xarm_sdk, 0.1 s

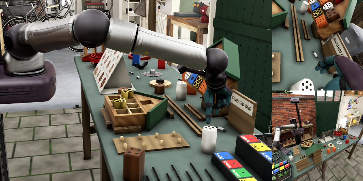R 652 -224 136, 0 0 -100, 61 79 0, 72, tips 14 3 124, 24 90 125, 7 91 126, -10 40 66, -22 39 59. Base. Camera 158 -1192 561, 23 92 -31, 97 -23 2
arm.set_servo_cartesian([652.0, -224.1, 135.8, -179.8, -0.2, 142.1])
arm.set_gripper_position(642)
arm.move_thumb(14.5, 2.9, 124.3)
arm.move_index(24.3, 90.0, 125.2)
arm.move_middle(6.8, 90.8, 125.6)
arm.move_ring(-9.8, 40.0, 66.1)
arm.move_little(-21.7, 39.2, 59.2)
base.move(0.0, 0.0, 0.0)

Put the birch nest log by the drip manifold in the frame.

arm.set_servo_cartesian([651.9, -223.4, 133.0, -179.8, -0.1, 142.1])
arm.set_gripper_position(625)
arm.move_thumb(15.0, 5.4, 124.3)
arm.move_index(23.7, 87.0, 125.1)
arm.move_middle(6.8, 88.4, 125.6)
arm.move_ring(-9.9, 40.1, 65.7)
arm.move_little(-21.5, 39.3, 59.3)
